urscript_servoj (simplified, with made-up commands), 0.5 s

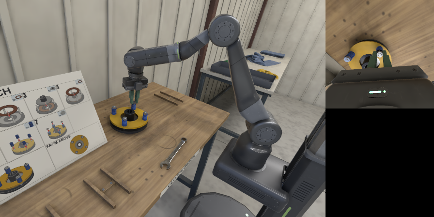R joints -24 44 65 0 71 -133, 624 181 86, 0 0 -100, -39 -92 0, 16. Torso joints 411. Base. Camera 71 816 536, 45 -75 -49, -81 -57 13
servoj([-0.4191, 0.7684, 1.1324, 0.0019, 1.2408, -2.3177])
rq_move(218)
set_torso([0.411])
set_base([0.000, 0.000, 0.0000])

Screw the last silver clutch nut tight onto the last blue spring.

servoj([-0.4186, 0.7696, 1.1307, 0.0033, 1.2414, -1.2402])
rq_move(255)
set_base([0.000, 0.000, -0.0001])
